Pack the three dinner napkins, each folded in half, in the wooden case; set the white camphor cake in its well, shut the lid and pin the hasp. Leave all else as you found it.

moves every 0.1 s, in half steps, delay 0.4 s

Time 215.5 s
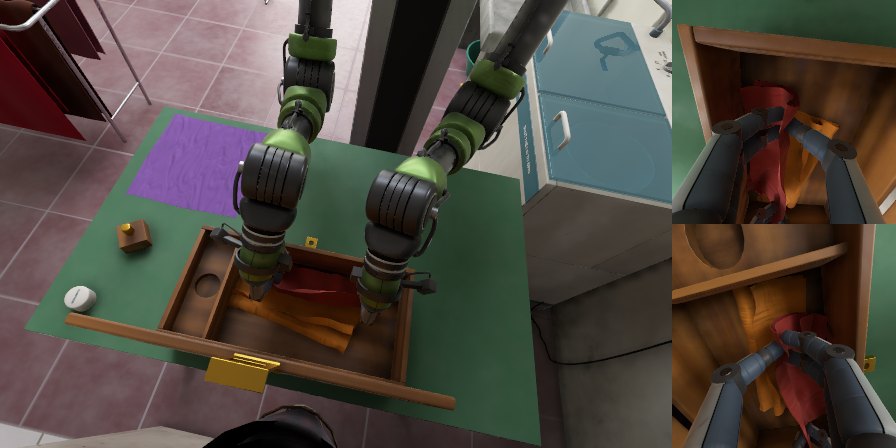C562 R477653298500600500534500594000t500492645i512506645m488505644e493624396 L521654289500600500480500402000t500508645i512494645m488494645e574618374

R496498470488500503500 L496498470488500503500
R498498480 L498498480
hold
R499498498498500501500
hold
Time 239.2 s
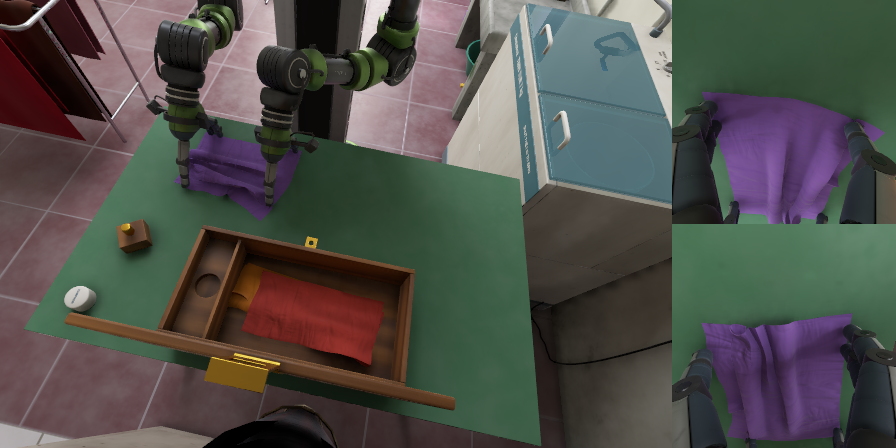C562 R431664380500600502526498597126t500418642i512573646m488575646e435636477 L477664368500600502475502403126t500582642i512417642m488423645e542637439

Rt500506502 Lt500487506i500507503m500506502
R501500502500500500500 Lt500484506i500510503m500510503
Rt500505502 L501502502500500500500t500483505i500511503m500511503
hold
Rt500504502 Lm500505501
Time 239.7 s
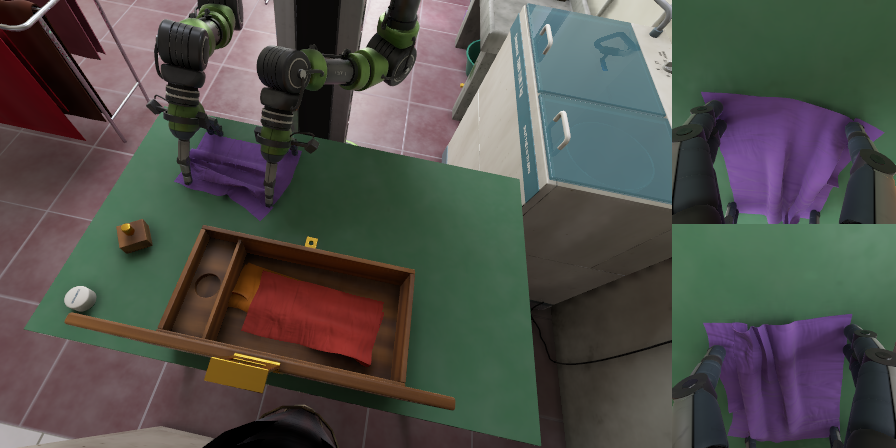C562 R431663380500600501526499597126t500425645i512572647m488573646e435636478 L477663368500600501475501403126t500578644i512427647m488428647e542637439

Lt500495501i500502500m500502500
Lt500499500i500500499m500499499
R501502502t500504501 Lt500501499i500498499m500498499
Lt500502499m500497499
Rt500504501 L502504503i500498499
Lt500502499i500498499m500497499
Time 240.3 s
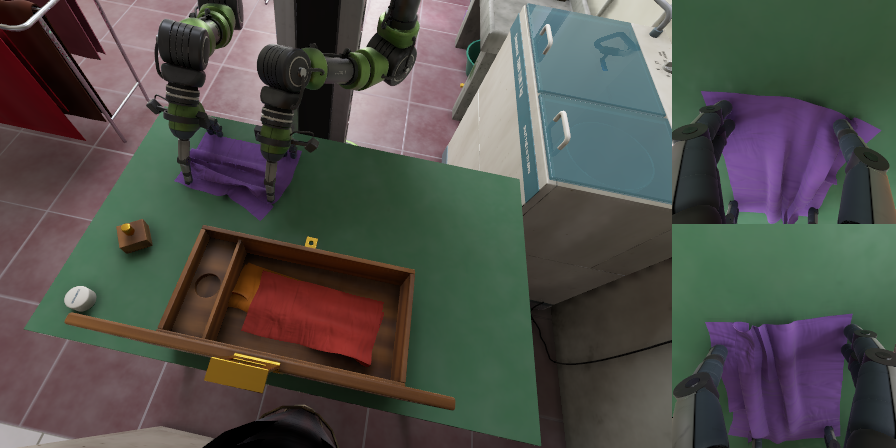C562 R431663380500600501526499597126t500427646i512572647m488572646e435636478 L477663368500600501475500403114t500567648i512435648m488436649e542637439

Lt500503499i500497499
R502502503 Lm500498499
hold
hold
R501502502 Lt500502499
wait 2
